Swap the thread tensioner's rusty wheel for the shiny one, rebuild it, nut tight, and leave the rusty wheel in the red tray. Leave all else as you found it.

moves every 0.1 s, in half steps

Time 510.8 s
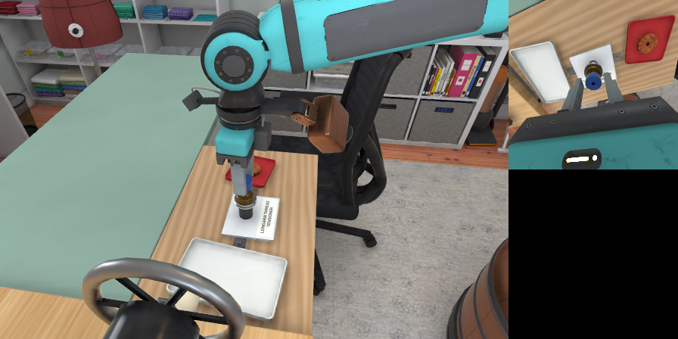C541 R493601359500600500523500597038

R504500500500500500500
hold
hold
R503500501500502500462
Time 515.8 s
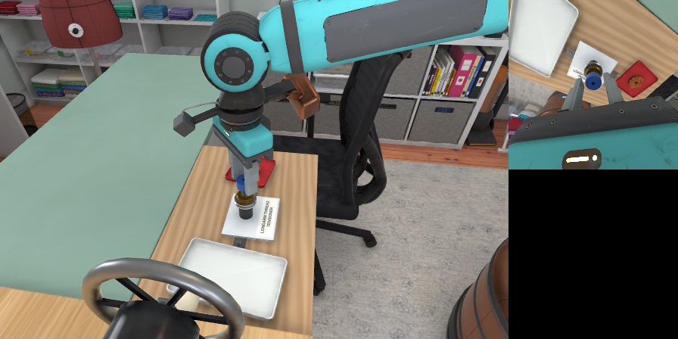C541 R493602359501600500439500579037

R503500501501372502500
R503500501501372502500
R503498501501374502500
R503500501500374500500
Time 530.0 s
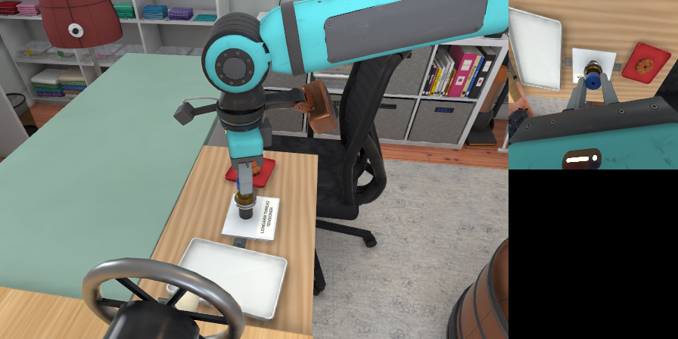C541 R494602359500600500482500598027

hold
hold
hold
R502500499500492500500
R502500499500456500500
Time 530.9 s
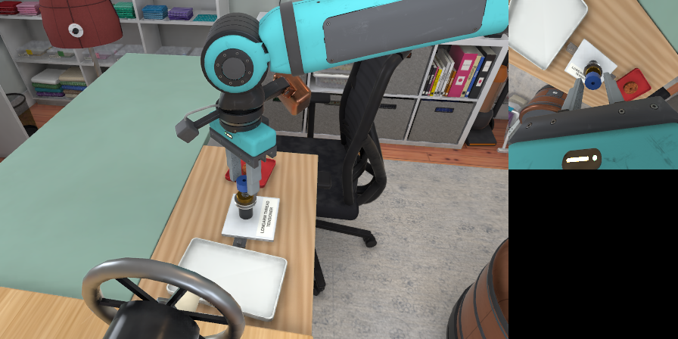C541 R494602359501600500427500568038

R502500499499382503500
R503498501501382502500
R503498501500382500500
R503500501500382500500
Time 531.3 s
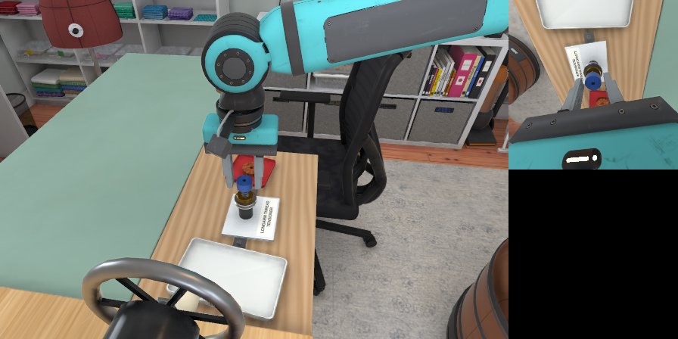C541 R493602359500600500400500497038

R503500501500382500500
R503500501501382502500
R503498501499382503500
R503500501498384501500
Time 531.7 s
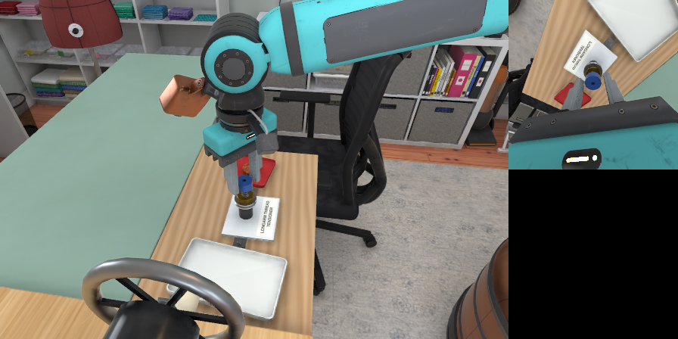C541 R493602359500600500431500428038

R503500501498390501500
R502500499500426500500
R503498501501466502500
hold
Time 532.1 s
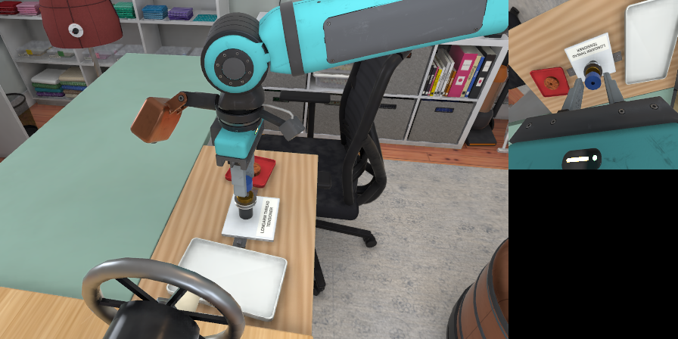C541 R493602359500600501476501403038

R503500501498500501500
hold
hold
R503500501500500500462
hold
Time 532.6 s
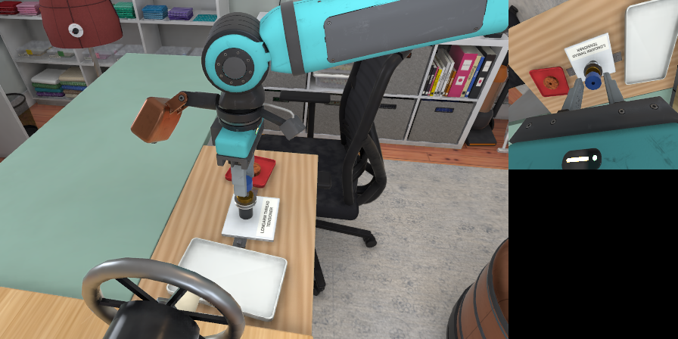C541 R493602359500600500476500403038

hold
hold
hold
hold
R503500501500508500500
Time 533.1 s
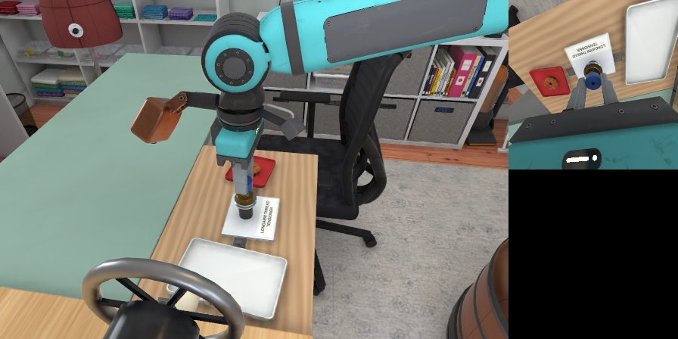C541 R493602359500600500476500403027

R503500501500546500500
R503500501500590500500
R503500501500618500500
R503500501500622500500
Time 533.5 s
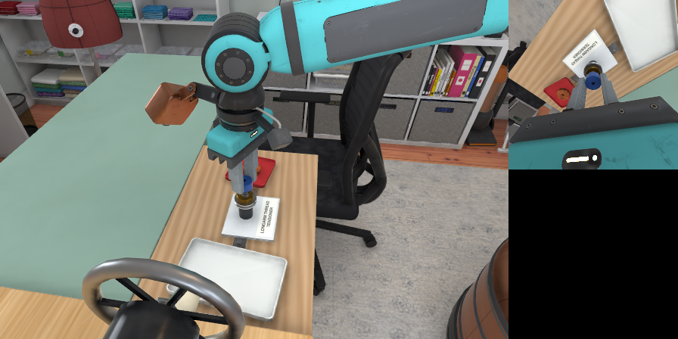C541 R493602359500600500434500425027

R503500501500606500500
R503500501500590500500
R503500501500578500500
R503500501500574500500
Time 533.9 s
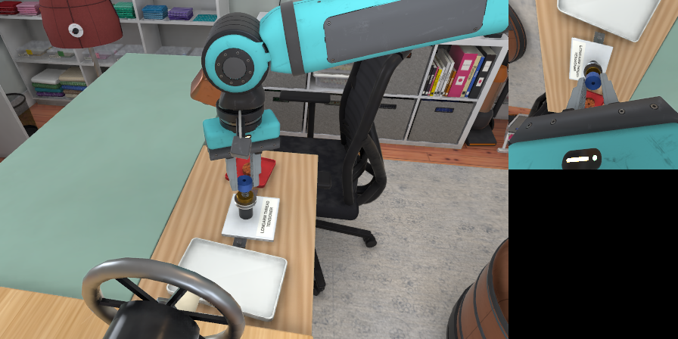C541 R493602359500600500402500478027

R503500501500574500500
R503500501500570500500
R503500501500554500500
hold
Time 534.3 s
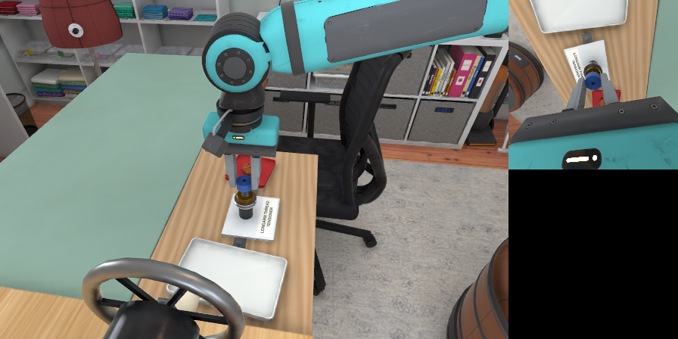C541 R493602359500600500402500518028

hold
hold
R502500499500528500500
R502500499500550500500
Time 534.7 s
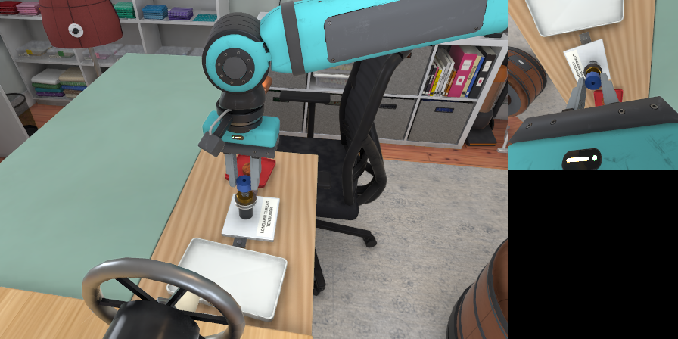C541 R493602359500600500403500524027

R502500499500562500500
R503500501500560500500
R503500501500542500500
hold
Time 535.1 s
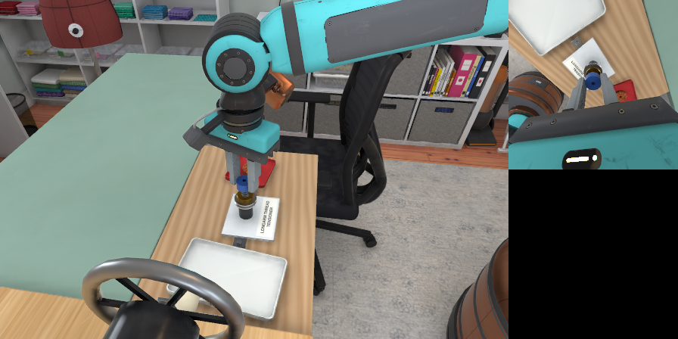C541 R493602359500600500415500552027

hold
hold
R503500501500508500533
hold
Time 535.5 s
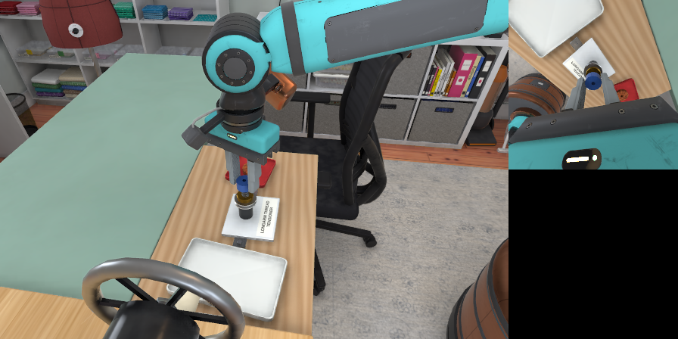C541 R493602359500600500417500555029

hold
hold
R503496501
R503482501
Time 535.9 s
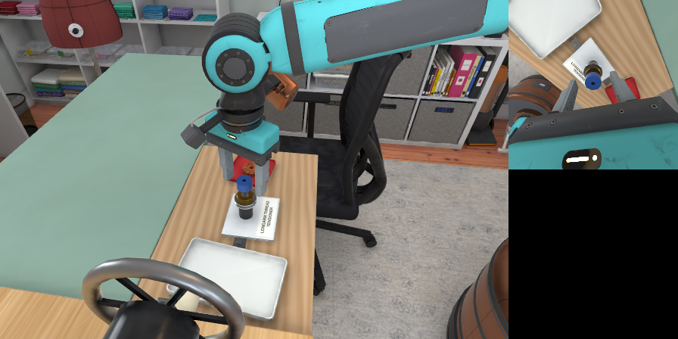C541 R493602359500600500418500558060

R504464500
R511432500
R522412499
R543410499
